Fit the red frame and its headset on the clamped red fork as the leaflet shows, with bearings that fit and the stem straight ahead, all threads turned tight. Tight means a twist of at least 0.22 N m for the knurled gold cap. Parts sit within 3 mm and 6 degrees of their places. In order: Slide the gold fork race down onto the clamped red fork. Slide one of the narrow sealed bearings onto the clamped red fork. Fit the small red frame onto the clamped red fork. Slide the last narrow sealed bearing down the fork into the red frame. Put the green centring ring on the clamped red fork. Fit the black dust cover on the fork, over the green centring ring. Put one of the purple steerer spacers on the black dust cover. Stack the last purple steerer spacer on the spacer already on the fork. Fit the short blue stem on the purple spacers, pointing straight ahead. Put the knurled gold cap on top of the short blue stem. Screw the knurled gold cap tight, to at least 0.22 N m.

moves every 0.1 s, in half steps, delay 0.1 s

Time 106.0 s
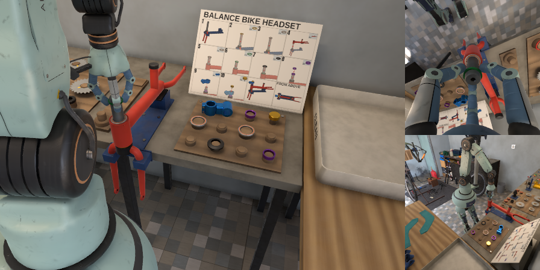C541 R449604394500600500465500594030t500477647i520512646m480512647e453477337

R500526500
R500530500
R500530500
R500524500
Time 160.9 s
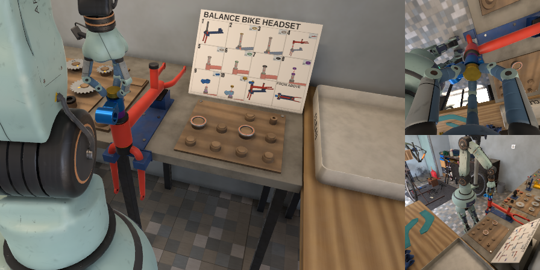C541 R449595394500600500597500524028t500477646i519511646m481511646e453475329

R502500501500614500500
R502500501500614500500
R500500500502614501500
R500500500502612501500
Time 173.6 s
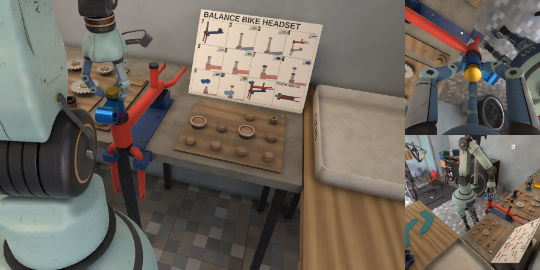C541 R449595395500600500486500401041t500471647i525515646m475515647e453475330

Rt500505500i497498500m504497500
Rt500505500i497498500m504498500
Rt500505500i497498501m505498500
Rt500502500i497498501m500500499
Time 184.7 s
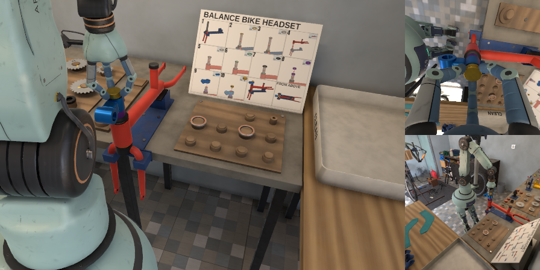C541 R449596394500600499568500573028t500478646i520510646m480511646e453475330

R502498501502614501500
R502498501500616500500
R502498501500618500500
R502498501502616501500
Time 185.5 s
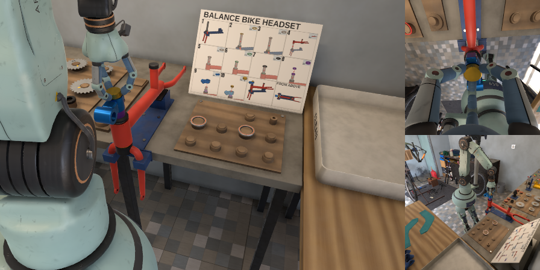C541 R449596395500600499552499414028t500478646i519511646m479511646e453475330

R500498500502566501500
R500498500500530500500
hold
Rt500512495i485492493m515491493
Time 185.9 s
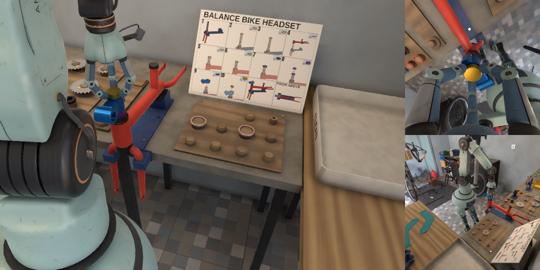C541 R449596395500600499524500403029t500478646i519512646m479511646e453475330

R500498500500500500500
Rt500506498i492496497m508495497
Rt500501500i499500500m501500500
Rt500498500i502501500m498501500
Rt500496500i503502500m497502500
Rt500493499i505503499m495503499
Rt500494500i504502500m496503500
Rm498501500
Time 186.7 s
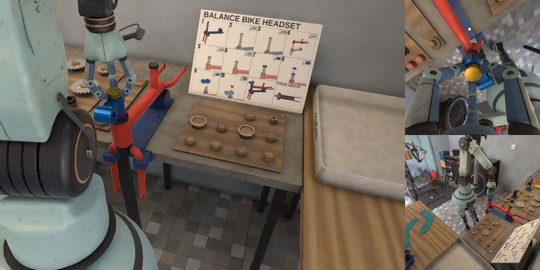C541 R449596395500600500524500403040t500472646i524514646m475514646e453475330

hold
R500500500500484500500
R500500500500452500500i501500500
R500500500500424500500
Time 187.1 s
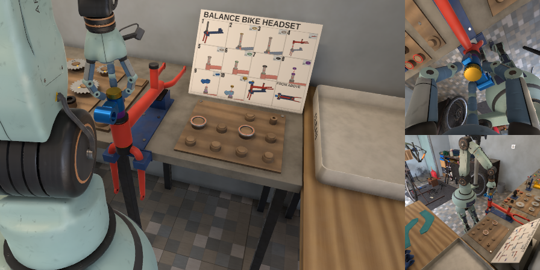C541 R449596395500600500529500404043t500470647i525515646m474515646e453475330

R500500500501406498500
R501500498501396498500
R501500498498392499500
R500500500498392499500
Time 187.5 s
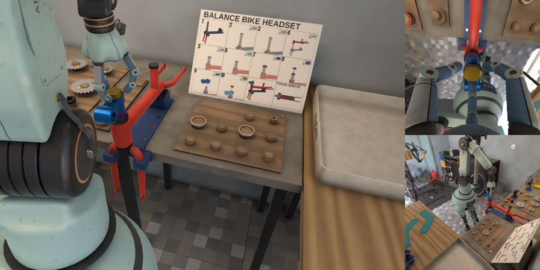C541 R449596394500600500583500444044t500470647i526515646m474515646e453475330

R499500502500392500500
R500500500500394500500
R501500498500392500500
R500500500500390500500
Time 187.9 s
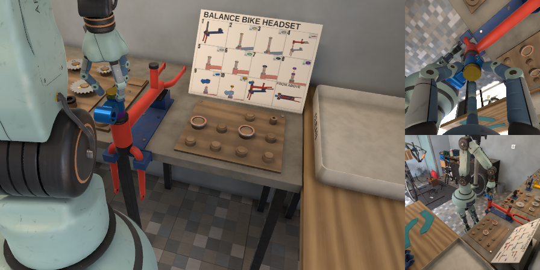C541 R449596394500600500595500532044t500470647i526515646m474515646e453475330

R500500500498390499500
R500500500499392497500
R500500500501394498500
R500500500500392500500
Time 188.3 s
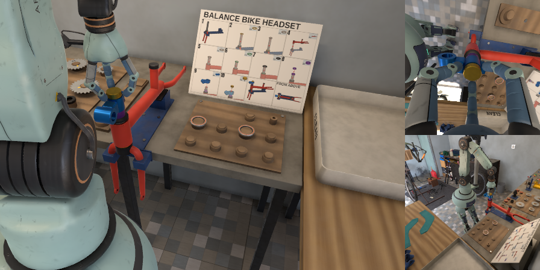C541 R449596394500600500549500587044t500470647i526515646m474515646e453475330

R502500501498392499500
R502500501498392499500
R500500500500392500500
R500500500500400500500
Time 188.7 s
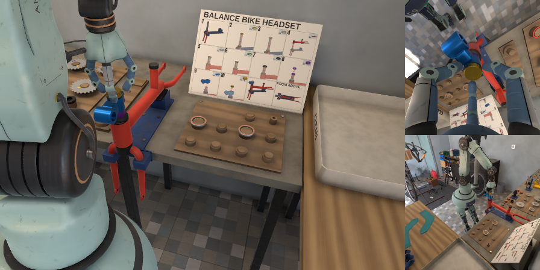C541 R449596394500600500460500591044t500470647i526515646m474515646e453475330

R500500500501412498500
R500500500501438498500t500505500i496498500m504498500
R500500500500474500500
Rt500505500i496498500m504498500
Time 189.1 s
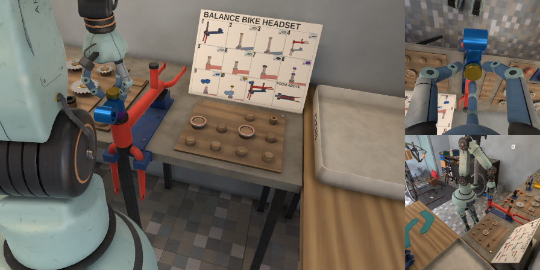C541 R449596394500600500417500556039t500473647i524514646m475514646e453475330

R500500500500500500500t500505500i496498500m504498500
Rt500505500i496498500m504498500
Rt500505500i501500500m504498500
Rt500502499i498499499m501500499
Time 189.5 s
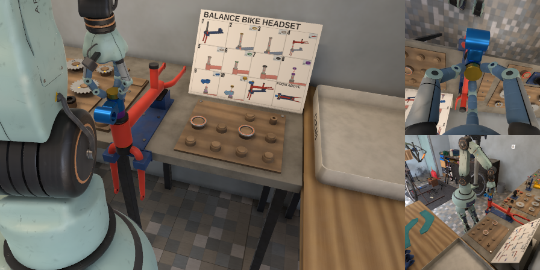C541 R449596394500600500417500555031t500478647i522513647m480512647e453475329

Rt500508496i489493495m510495495
Rt500514493i481489491m516490491
Rm516490492
R500500500500516500500
R500498500500548500500
R500498500500578500500
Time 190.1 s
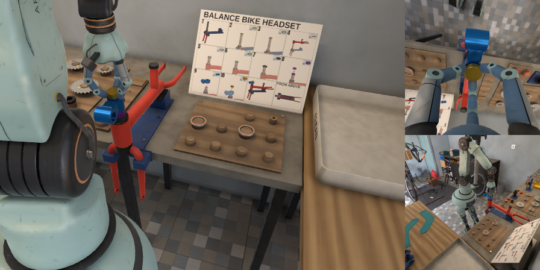C541 R449596394500600500423500563028t500479646i520511646m481511646e453475330

R500500500500596500500
R500500500499606502500
R500498500501608503500t500515493i480489490m517489491
R499498502502610501500t500516492i479489489m518489490
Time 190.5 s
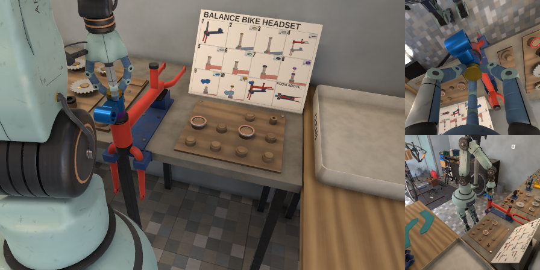C541 R449596394500600499475501597028t500479646i520511646m481511646e453475330

R499500502500610500500
R499498502500610500500t500517492i477489488m519488490
R499498502502610501500t500519491i475488486m521486488
R499500502502610501500
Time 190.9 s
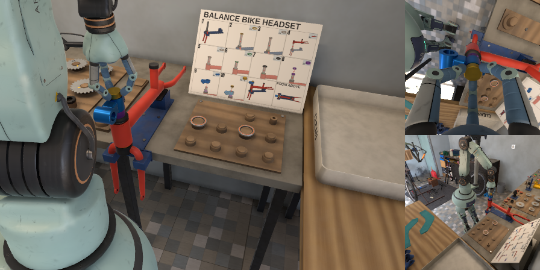C541 R449596394500600499563500577028t500479646i521510646m482511645e453475330

R501498503502610501500i475489486m520486488
R501498503500604500500
R501500504500588500500
R501498504502562501500
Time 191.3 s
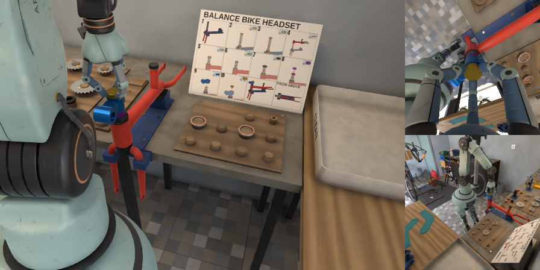C541 R449596394500600499600500509027t500479646i521510646m482512645e453475330

R501498503502528501500
Ri474491486m519484488
hold
hold
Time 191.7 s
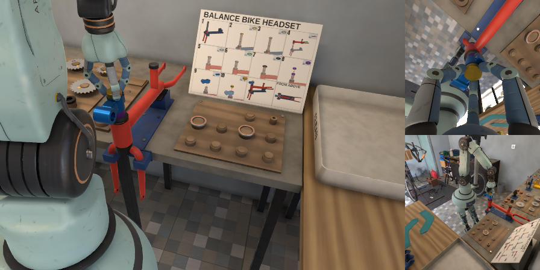C541 R449596394500600499599500490027t500479646i521509646m483512645e453475330

R501498503500522500500i473492486m518483488
R501498504500544500500
R503498503502552501500
R503498503502548501500
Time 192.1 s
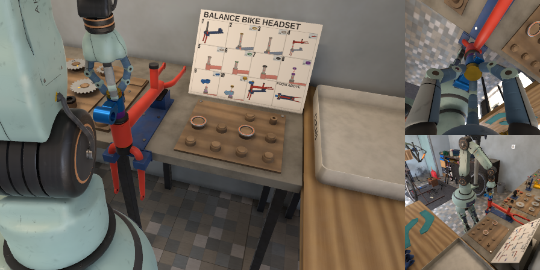C541 R449596394500600499595500469027t500479646i521510646m482512645e453475330

R501500503500530500500
Ri472493486m517482488
R503498503
hold
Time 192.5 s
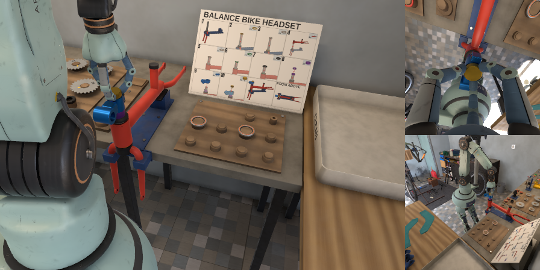C541 R449596394500600499588500453027t500479646i521509646m483512645e453475330

R501498503500504500500t501519491i472494486m517480488
R503498503500522500500
R503500503502542501500
R501500503503550499500
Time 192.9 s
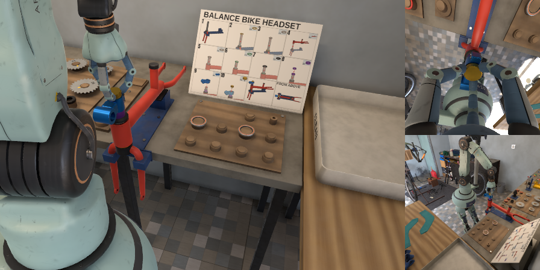C541 R449596394500600499583500444027t500479646i520509646m482512646e453475330

R501498503500550500500t501519491i472495486m517480487
R501500503500532500500
Rt501519491i471496486m516478487
hold
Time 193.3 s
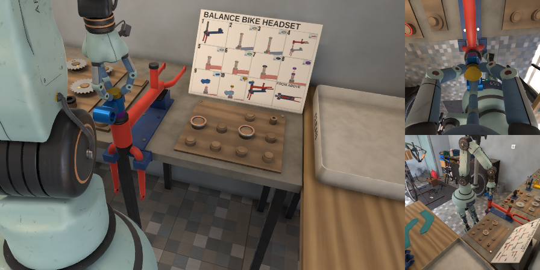C541 R449596394500600500565500424027t500479646i521509646m482513646e453475330

hold
Rt500510496i486496494m510490495
Rt500501500i500499500m501500500
Rt500498500i502501500m498501500
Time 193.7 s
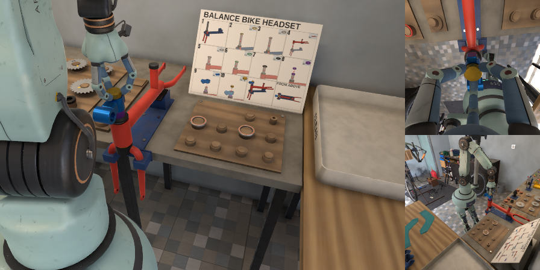C541 R449596394500600500565500424029t500478646i522509646m482514646e453475330

R502500501t500496500i503503500m496501500
R502500501t500492500i505505500m493502500
Rt500492500i504505500m492501500
Rt500495500m495500500
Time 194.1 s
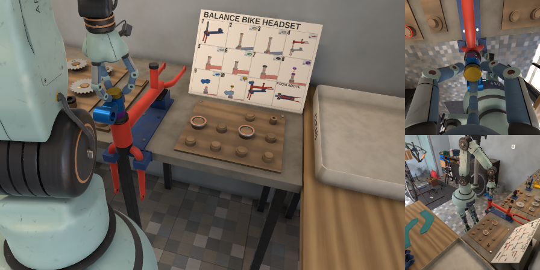C541 R449596395500600500564500423043t500470647i526513646m475516646e453475330

Rt500499500i501502500
R500492500t500490500i509506500m491505500
R500480500
R501460498m493504500
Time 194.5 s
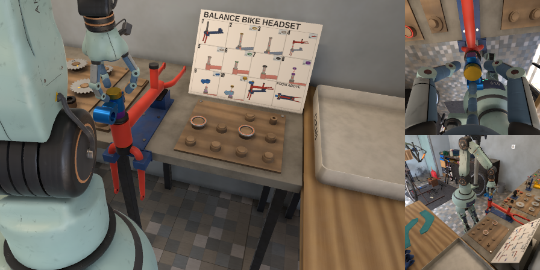C541 R449594395500600500564500423060t500461647i533518647m467519646e453475328

R501440498
R500428500i501501500
R500432500
R500446500
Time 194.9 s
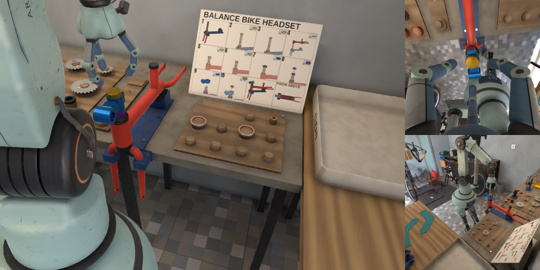C541 R449579395500600500564500423066t500459647i535520646m465521646e453474319

R500464500
R500480500
hold
hold
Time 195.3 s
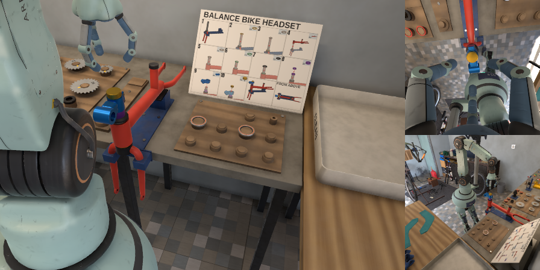C541 R449574394500600500564500423066t500459647i535520646m465521646e453474316

hold
R500502500
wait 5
R500502500
hold
hold
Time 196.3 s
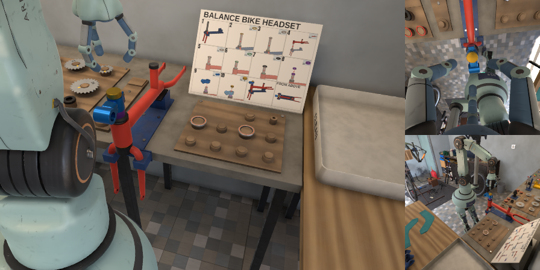C541 R449575394500600500564500423066t500459647i535520646m465521646e453474317

hold
hold
hold
hold
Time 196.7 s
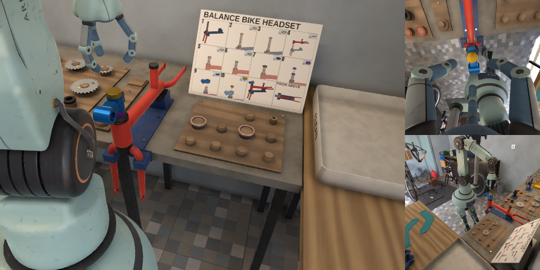C541 R449575394500600500564500423066t500459647i535520646m465521646e453474317

hold
hold
hold
hold
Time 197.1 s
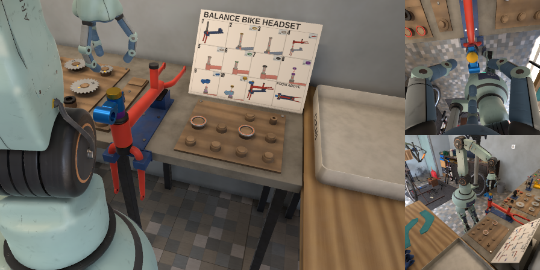C541 R449575394500600500564500423066t500459647i535520646m465521646e453474317

done
